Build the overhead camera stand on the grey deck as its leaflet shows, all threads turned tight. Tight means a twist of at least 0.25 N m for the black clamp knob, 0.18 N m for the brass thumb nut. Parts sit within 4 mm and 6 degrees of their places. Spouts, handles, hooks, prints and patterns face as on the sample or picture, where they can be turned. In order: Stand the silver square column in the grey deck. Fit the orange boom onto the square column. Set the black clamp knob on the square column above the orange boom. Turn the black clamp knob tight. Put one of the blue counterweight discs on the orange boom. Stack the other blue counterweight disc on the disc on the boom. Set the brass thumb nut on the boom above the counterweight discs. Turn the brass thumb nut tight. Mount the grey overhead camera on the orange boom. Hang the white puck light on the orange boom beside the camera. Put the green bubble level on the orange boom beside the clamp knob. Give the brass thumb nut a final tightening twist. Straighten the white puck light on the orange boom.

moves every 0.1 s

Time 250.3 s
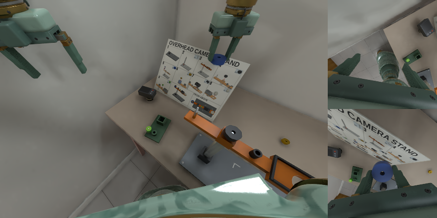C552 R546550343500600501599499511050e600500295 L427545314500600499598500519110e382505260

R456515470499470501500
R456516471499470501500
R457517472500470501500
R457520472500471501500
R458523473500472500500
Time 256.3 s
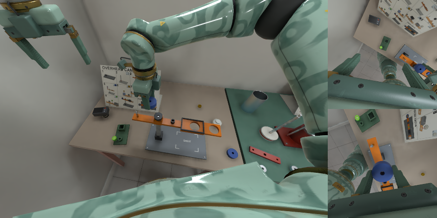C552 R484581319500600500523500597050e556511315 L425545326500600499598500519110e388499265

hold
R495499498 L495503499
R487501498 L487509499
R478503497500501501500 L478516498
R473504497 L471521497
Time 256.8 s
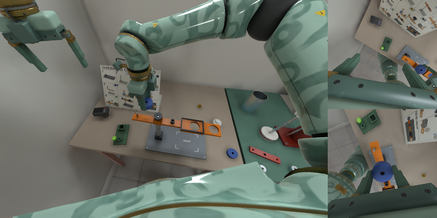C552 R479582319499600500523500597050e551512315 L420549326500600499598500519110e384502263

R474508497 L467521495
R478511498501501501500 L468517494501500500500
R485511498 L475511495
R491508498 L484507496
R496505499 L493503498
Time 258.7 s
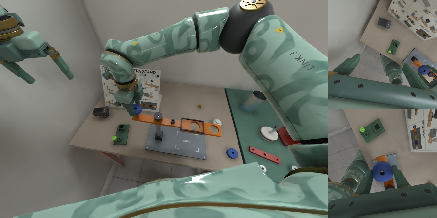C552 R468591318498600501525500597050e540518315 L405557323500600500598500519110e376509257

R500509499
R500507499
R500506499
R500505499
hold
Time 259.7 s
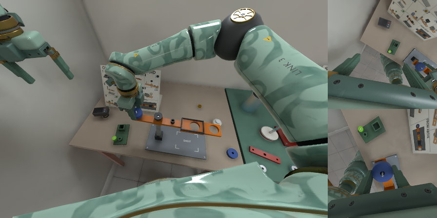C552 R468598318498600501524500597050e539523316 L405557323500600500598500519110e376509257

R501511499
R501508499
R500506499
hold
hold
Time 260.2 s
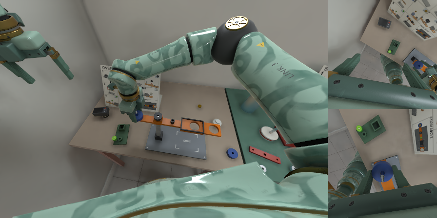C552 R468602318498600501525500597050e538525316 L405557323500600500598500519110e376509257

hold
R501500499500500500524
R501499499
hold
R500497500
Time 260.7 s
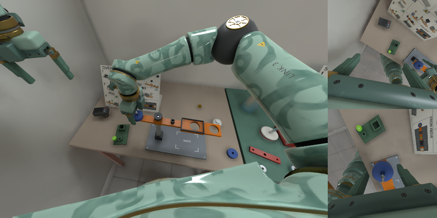C552 R468602318498600501525500597074e538525316 L405557323500600500598500519110e376509257

R500491500
R501483500
R508474499500498500500
R516469499499496500500
R531474498499494500500
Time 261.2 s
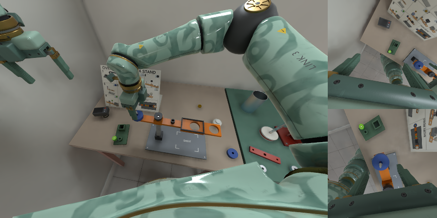C552 R473590318498600500521500598074e543518316 L405557323500600500598500519110e376509257

R544482498500492500500
R552490498500491500500
R554496498499490499500
R555501498499490499500
R554504497500489499500
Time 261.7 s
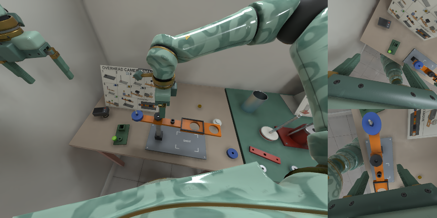C552 R500587317498600500503500600074e569513316 L405557323500600500598500519110e376509257

R554506497500489499500
R555508497499489499500
R555510498499488499500
R554510498500488499500
R554511497500488499500
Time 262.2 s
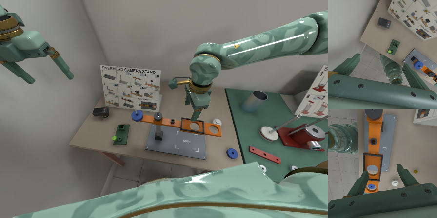C552 R529592316498600500482499598074e596514307 L405557323500600500598500519110e376509257

R553512496500488499500
R553513495500489499500
R553514495500489499500e544522464
R552515494499490499500e543530460
R552517493499490499500e540534456
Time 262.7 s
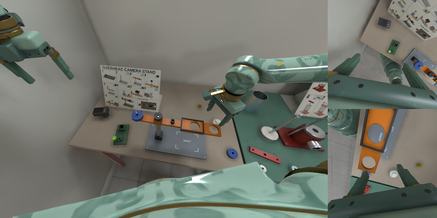C552 R557599314499600500463500593074e620524288 L405557323500600500598500519110e376509257

R550520492500491499500e533530455
R549523490500493499500e526525452
R544528486500495499500e520523455
R540533483500497499500e515518458
R534538480e510513465
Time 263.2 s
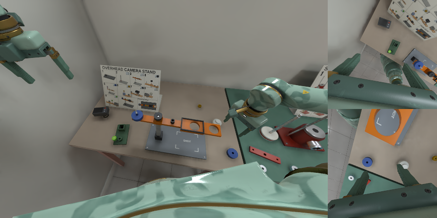C552 R580614308499600500454500589074e633538264 L405557323500600500598500519110e376509257

R527541477e508508473
R520543475e505504483
R516544474e503501491
R511541476
R508538477
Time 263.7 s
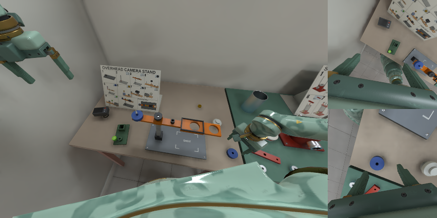C552 R589637295500600499453500588074e635540256 L405557323500600500598500519110e376509257

R505529482
R502519488
R501509494
R500502498
hold
hold
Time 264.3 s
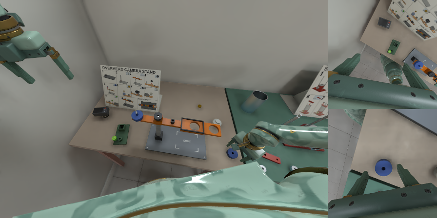C552 R590644290500600500453500588074e634541259 L405557323500600500598500519110e376509257

R502504501
R503509503
R503515503501500499500
R502518502
R502515501
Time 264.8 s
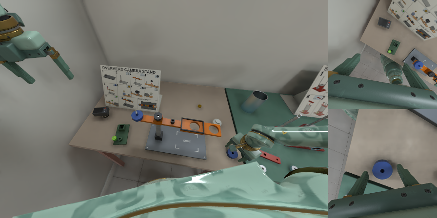C552 R591651292500600500453500588074e633543264 L405557323500600500598500519110e376509257

R501509500
R500504499
hold
R500500500
hold
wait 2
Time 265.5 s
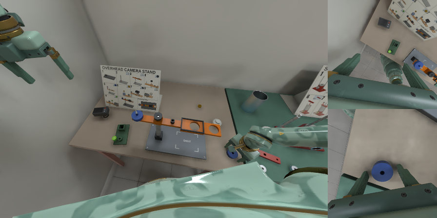C552 R591653292500600500453500588074e632544266 L405557323500600500598500519110e376509257

R500499500500500500460
R500500500500500500460
R500500499500500500460
R500500499500500500490
R500500499500500500490
R500500499500500500490
hold
hold
R500500500
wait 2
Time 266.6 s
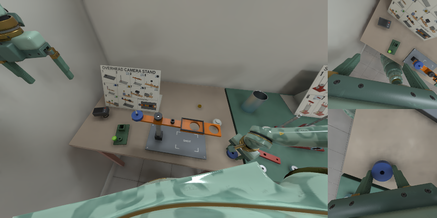C552 R591653292500600500453500588049e632544266 L405557323500600500598500519110e376509257

R500491500
R499480501
R495466505500498500500
R491455511500497500500
R485452518500497500500
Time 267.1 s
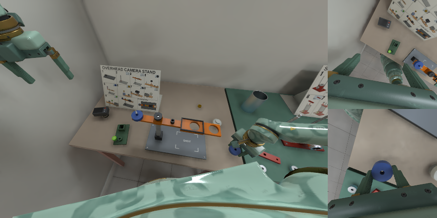C552 R590640294500600500452500587049e634541258 L405557323500600500598500519110e376509257

R480455525500497500500
R476459531500496500500
R473463534500496501500
R471466537500496501500
R470469538500495500500
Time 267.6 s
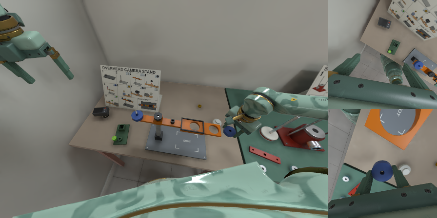C552 R577618310499600500446500584049e631539269 L405557323500600500598500519110e376509257

R469471538500495500500
R468472538500495500500e478497541
R466473536501496500500e477496538
R463473533501496501500e474493537
R460472530501495501500e469490537
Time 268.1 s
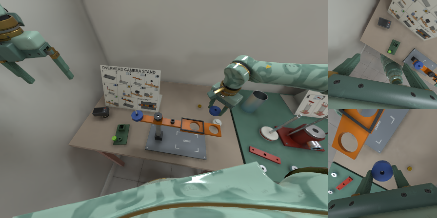C552 R559603329499600500439500579049e619536290 L405557323500600500598500519110e376509257

R457472525501495500500e467488535
R455472519501495500500
R453473514500495500500
R450474508500495501500
R449476501501495501500
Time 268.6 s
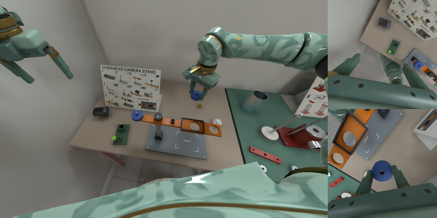C552 R533588339499600500432500573049e599529307 L405557323500600500598500519110e376509257

R449478494501495501500
R448480489500495501500
R447483486500496500500e457487515
R447487484500496500500e455489512
R447492482501496501500
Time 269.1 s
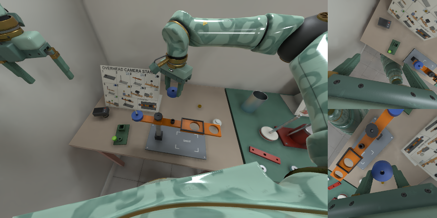C552 R505580333499600500426499567049e577523316 L405557323500600500598500519110e376509257

R447498481501496501500 L500500499
R448503480500496501500
R448508479500497501500
R452513479500497501500
R458516480
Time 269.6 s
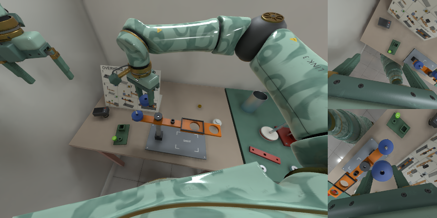C552 R478582323498600500422499562049e551525319 L405557323500600500598500519110e376509257

R470514484501499501500
R481511490
R492505496
R498501498
hold
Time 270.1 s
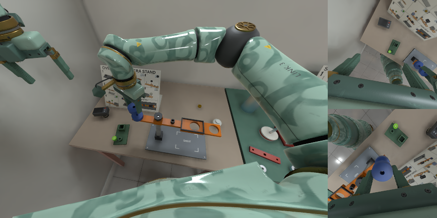C552 R468587318498600500421498561049e542528318 L405557323500600500598500519110e376509257

hold
R502504501
R503510502
R502512501
R501512500
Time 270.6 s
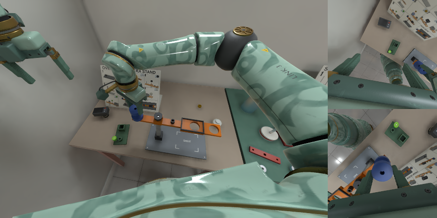C552 R469592318497600500421498561049e542530318 L405557323500600500598500519110e376509257

R500510500
R500507500
R500505499
R500505499
hold
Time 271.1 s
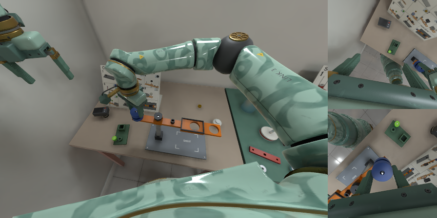C552 R468596318497600500421498561049e542533318 L405557323500600500598500519110e376509257

hold
hold
R501502500
R501504500
R500505499
R500505499
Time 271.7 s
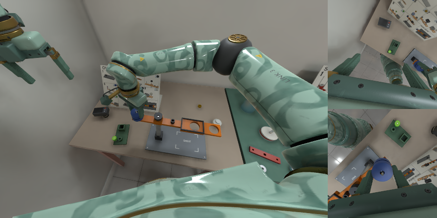C552 R468598318497600500421498561049e542534318 L405557323500600500598500519110e376509257

hold
hold
hold
R500500500500500500519
hold
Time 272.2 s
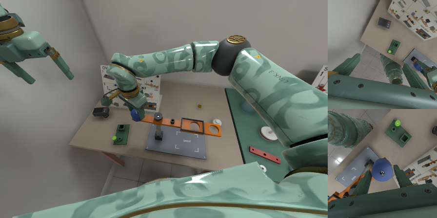C552 R468598318498600500421498561068e542534318 L405557323500600500598500519110e376509257

hold
R501498499
R501490500
R502482501
R508479503
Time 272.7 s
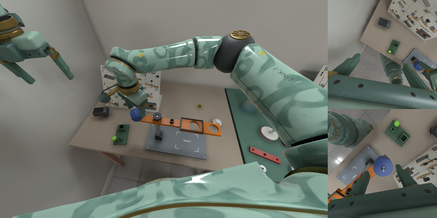C552 R469593319498600500421498561068e542532318 L405557323500600500598500519110e376509257

R517480507
R531486515e531495504
R543493522499500500500
R549501524
R549505525
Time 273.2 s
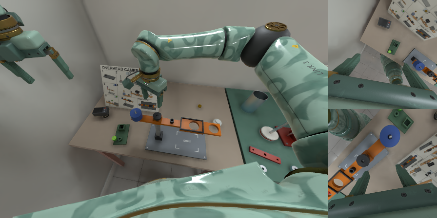C552 R489589329497600500421498561068e560528319 L405557323500600500598500519110e376509257

R548511524500499499500
R547515524
R546520525
R545523525
R543527524500499499500
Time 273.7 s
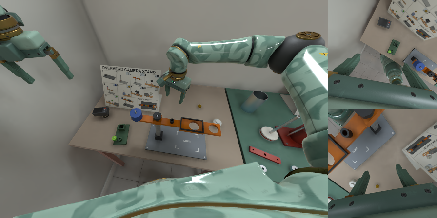C552 R513599342498600500420498560068e580532316 L405557323500600500598500519110e376509257

R540530523
R538532523
R538533522
R538534522500499499500
R537535523
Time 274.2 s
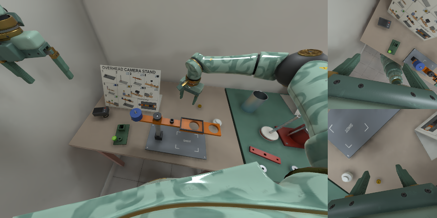C552 R534617355499600499419500559068e589540313 L405557323500600500598500519110e376509257

R537535523
R536534522
R536534522501499500500
R536533523
R534532522
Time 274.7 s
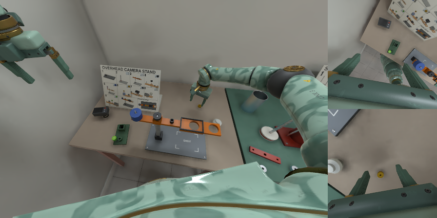C552 R554636367499600499419500558068e590550312 L405557323500600500598500519110e376509257

R531529520501500499500
R523522515
R514514510
R506506505
R501501502
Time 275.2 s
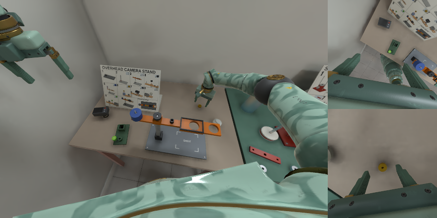C552 R563645373500600499419500558068e585558312 L405557323500600500598500519110e376509257

hold
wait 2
R501508500500500500480
R501516501
R501518501
R501515500501500500500
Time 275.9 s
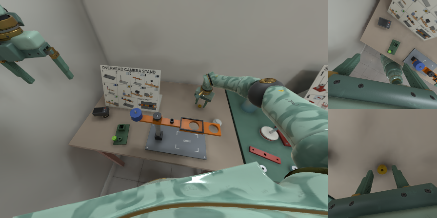C552 R563650373500600499419500558048e581562312 L405557323500600500598500519110e376509257

R500508500
hold
hold
R500500500
hold
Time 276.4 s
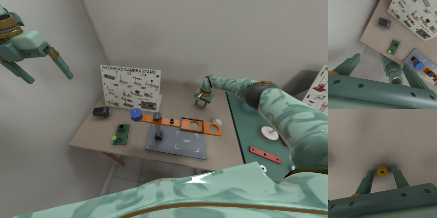C552 R563653374500600500419500558048e580563312 L405557323500600500598500519110e376509257

hold
R500499499500500500460
R500499499500500500460
R500499500500500500469
hold
